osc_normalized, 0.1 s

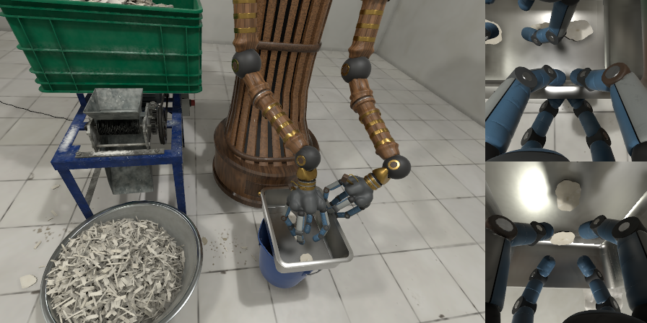R 638 -18 333, 47 6 -88, 53 78 33, 55, tips 0 -37 178, 37 0 179, 0 38 179, -37 0 178. L 551 102 349, -1 -59 -80, -71 -56 42, 17, tips 0 21 178, 16 2 178, -2 -15 177, -15 -2 177. Camera 1046 -386 1088, -71 18 -68, 15 98 10

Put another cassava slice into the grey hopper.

[-0.033, 0.000, -0.031, -0.004, 0.045, 0.005, 0.44, 0.000, 0.000, 0.000, 0.000, 0.000, 0.000, 0.000, 0.000, 0.000, 0.000, 0.000, 0.000, 0.000, 0.000, 0.000, 0.000, 0.000, 0.000, 0.98, 0.000, 0.000, 0.000, 0.000, 0.000, 0.000, 0.000, 0.000, 0.000, 0.000, 0.000, 0.000]
